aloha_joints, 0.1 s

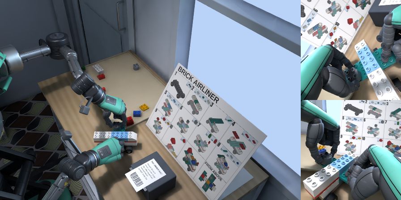R joints 44 42 -44 118 45 -41 48, 526 3 898, 11 65 -75, 91 24 35, 0, tips 21 44 80, 17 47 124, 6 44 75, -10 40 66, -22 39 60. L joints 93 44 -80 114 53 -82 68, 534 86 909, -2 0 -100, -100 5 2, 15, tips 15 -25 124, 15 -66 125, 6 -45 62, -10 -43 56, -22 -41 51. Torso joints 187. Base. Camera 622 -628 1717, 4 72 -69, 100 -6 0
[1.627, 0.764, -1.398, 1.998, 0.931, -1.434, 1.183, 0.16, 0.015, -0.025, 0.124, 0.015, -0.066, 0.125, 0.006, -0.045, 0.062, -0.010, -0.043, 0.056, -0.022, -0.041, 0.051, 0.772, 0.735, -0.764, 2.066, 0.780, -0.718, 0.845, 0.00, 0.021, 0.044, 0.080, 0.017, 0.047, 0.124, 0.006, 0.044, 0.075, -0.010, 0.040, 0.066, -0.022, 0.039, 0.060, 0.187, 0.000, 0.000, 0.000]

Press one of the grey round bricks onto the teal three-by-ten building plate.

[1.607, 0.764, -1.411, 1.989, 0.910, -1.416, 1.185, 0.00, 0.018, -0.048, 0.117, 0.018, -0.044, 0.118, 0.006, -0.045, 0.062, -0.010, -0.043, 0.056, -0.022, -0.042, 0.052, 0.763, 0.730, -0.774, 2.047, 0.777, -0.703, 0.834, 0.00, 0.021, 0.044, 0.080, 0.017, 0.048, 0.125, 0.006, 0.044, 0.075, -0.010, 0.040, 0.066, -0.022, 0.039, 0.060, 0.187, 0.000, 0.000, 0.000]
